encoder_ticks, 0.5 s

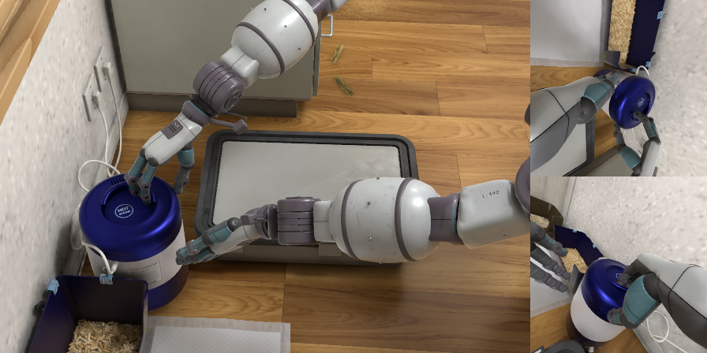R joints 59 57 -25 79 43 -23 24, 851 -600 249, 27 2 -96, 95 -13 27, 53, tips 23 21 153, 29 94 155, 7 96 153. L joints 105 -13 -100 42 -65 10 -81, 840 -489 291, 2 -100 3, -44 2 90, 34, tips 72 -128 91, 37 -177 120, 7 -189 126. Torso joints 27. Camera 1369 351 1396, -45 -53 -72, -76 65 -1
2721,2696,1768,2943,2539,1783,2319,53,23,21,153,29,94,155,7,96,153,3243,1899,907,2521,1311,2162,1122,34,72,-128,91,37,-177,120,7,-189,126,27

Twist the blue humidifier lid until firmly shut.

2702,2694,1780,2965,2528,1777,2337,38,25,63,141,29,62,146,6,80,151,3253,1920,915,2564,1150,2176,1537,34,72,-128,91,37,-177,119,7,-189,126,27
